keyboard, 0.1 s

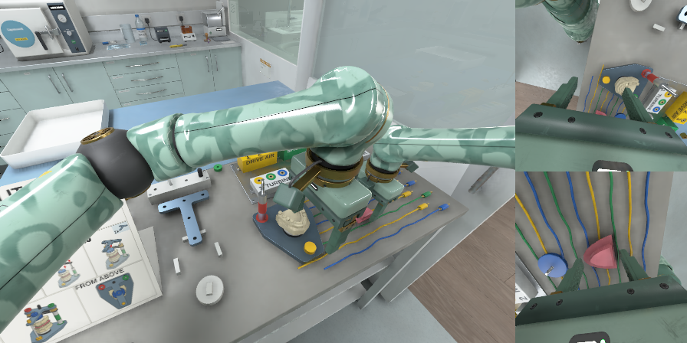R 290 479 386, 0 100 -1, 46 -1 -89, 66. L 96 320 220, 0 100 -1, -48 1 88, 82. Base. Head 0 42. Camera 515, 0 67 74, 100 0 0

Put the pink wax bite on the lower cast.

R> f1
